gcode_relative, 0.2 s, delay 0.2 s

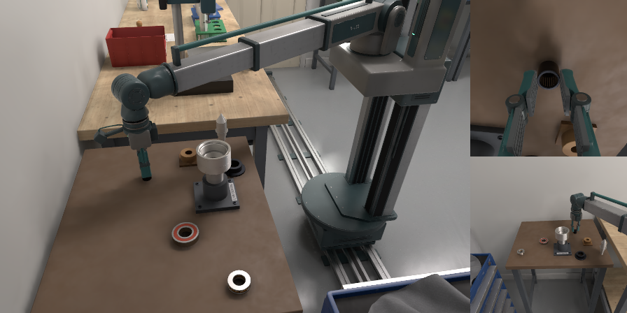R 881 448 36, 0 0 -100, 20 -98 0, 25. Camera 753 1239 628, -12 -80 -59, -99 15 0

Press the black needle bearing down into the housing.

G91 G1 X0.0 Y0.0 Z0.0 A0.0 B0.0 C0.0 S19.2
